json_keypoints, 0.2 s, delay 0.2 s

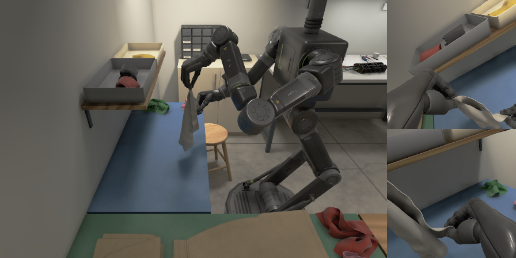R 458 43 995, 54 58 -61, 75 -66 3, 0, tips 15 40 125, 22 51 126, 4 51 126, -13 47 122, -28 49 109. L 488 132 1163, 11 -10 -99, -99 -5 -11, 0, tips 13 -40 126, 21 -51 126, 4 -50 126, -13 -47 121, -28 -49 109. Base. Camera 480 1033 1538, -1 -84 -55, -100 1 0
{"right": {"points": [393.2, -27.0, 1067.4, 450.5, 49.7, 994.3, 465.5, 36.5, 995.0], "thumb": [15.2, 40.1, 125.4], "index": [21.9, 51.5, 126.0], "middle": [4.1, 50.7, 125.8], "ring": [-12.6, 46.9, 121.7], "little": [-27.8, 49.0, 109.4]}, "left": {"points": [474.2, 144.0, 1281.8, 477.6, 131.1, 1162.1, 497.4, 132.0, 1164.2], "thumb": [13.2, -39.9, 125.6], "index": [21.4, -51.5, 125.9], "middle": [4.2, -49.7, 126.0], "ring": [-12.9, -47.2, 121.3], "little": [-27.8, -48.8, 109.5]}, "base": [0.0, 0.0, 0.000]}

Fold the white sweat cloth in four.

{"right": {"points": [409.7, -45.6, 1094.3, 449.3, 26.3, 1006.1, 466.3, 15.8, 1007.5], "thumb": [16.2, 58.9, 118.5], "index": [19.8, 41.8, 122.2], "middle": [4.5, 45.7, 123.5], "ring": [-12.6, 46.8, 121.7], "little": [-27.7, 49.6, 109.4]}, "left": {"points": [466.5, 163.7, 1262.2, 470.2, 147.7, 1142.9, 490.1, 148.4, 1145.1], "thumb": [16.4, -59.1, 119.0], "index": [19.9, -39.8, 121.1], "middle": [4.6, -44.6, 123.5], "ring": [-12.9, -47.0, 121.2], "little": [-27.7, -48.8, 109.5]}}
